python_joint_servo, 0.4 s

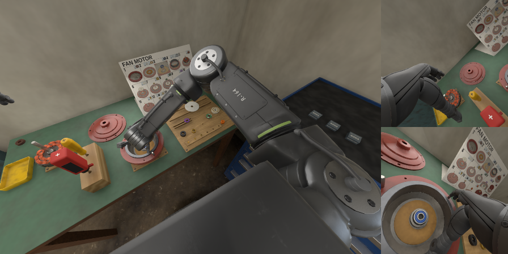R joints 97 8 -124 105 52 -76 128, 486 -5 51, 3 0 -100, 95 -31 2, 81, tips 15 -31 89, 18 109 90, 3 111 91, -10 111 88, -26 105 71. L joints 147 61 -128 113 91 -67 49, 500 271 352, 0 0 -100, -100 0 0, 81, tips 13 10 103, 18 -89 104, 3 -90 105, -11 -90 102, -24 -88 86. Torso joints 715. Base. Camera 115 -32 569, 54 -28 -80, -46 -89 0
right.servo_j([1.691, 0.147, -2.169, 1.827, 0.909, -1.325, 2.241])
right.gripper.move(0.081)
right.move_thumb(0.015, -0.031, 0.089)
right.move_index(0.018, 0.109, 0.090)
right.move_middle(0.003, 0.111, 0.091)
right.move_ring(-0.010, 0.111, 0.088)
right.move_little(-0.026, 0.105, 0.071)
left.servo_j([2.560, 1.058, -2.237, 1.975, 1.586, -1.174, 0.858])
left.gripper.move(0.081)
left.move_thumb(0.013, 0.010, 0.103)
left.move_index(0.018, -0.089, 0.104)
left.move_middle(0.003, -0.090, 0.105)
left.move_ring(-0.011, -0.090, 0.102)
left.move_little(-0.024, -0.088, 0.086)
torso.move(0.715)
base.move(0.000, 0.000, 0.000)

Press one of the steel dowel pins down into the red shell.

right.servo_j([1.761, 0.184, -2.139, 1.843, 1.010, -1.291, 2.152])
right.move_thumb(0.014, -0.031, 0.089)
right.move_index(0.017, 0.087, 0.101)
right.move_little(-0.026, 0.106, 0.070)
left.servo_j([2.568, 1.063, -2.236, 1.982, 1.587, -1.180, 0.859])
